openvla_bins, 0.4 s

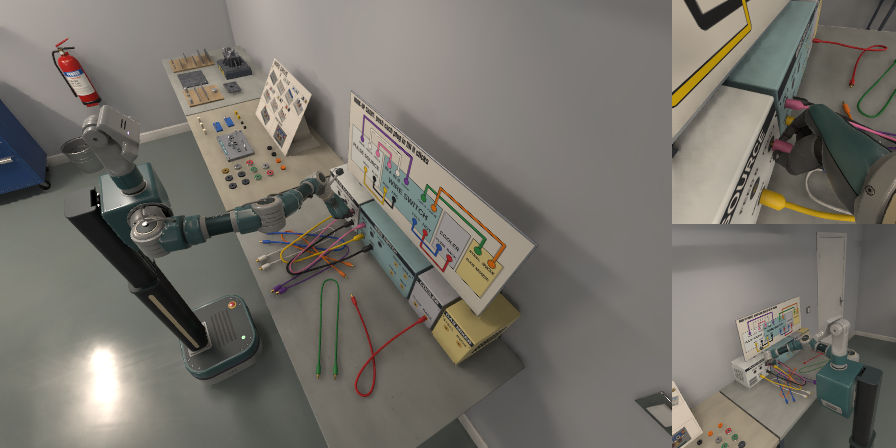R 60 -52 1373, 43 24 87, 47 77 -44, 5, tips 16 33 124, 15 60 125, 7 45 63, -11 43 56, -22 42 51. Base. Camera 1979, 1 -65 -76

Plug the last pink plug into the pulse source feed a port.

134 124 130 128 134 135 0 128 128 128 128 128 128 128 128 128 128 128 128 128 128 128 128 128 128
